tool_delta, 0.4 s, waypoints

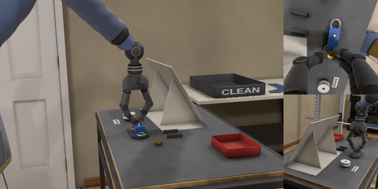R -34 377 1451, 0 100 -1, -95 -1 -30, 16, tips 0 -22 177, 15 16 177, -15 17 178. Camera 464, -1 20 98, 100 3 0

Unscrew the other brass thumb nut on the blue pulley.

R499501500500500404485t500514494i500492497m500491497
